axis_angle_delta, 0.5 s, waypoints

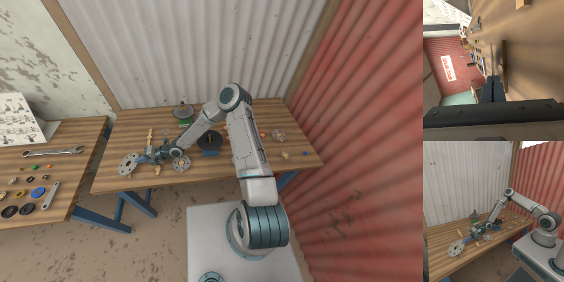R 434 461 55, 3 93 -37, -1 -37 -93, 1. Base. Head -7 52. Camera -1 142 729, 61 -7 -79, -12 -99 0

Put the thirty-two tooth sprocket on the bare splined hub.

position: 0.4 -3.2 10.1; rotation: 0.96 -0.04 0.29 2.9; gripper: 0.0
base: 0.0 0.0 0.0
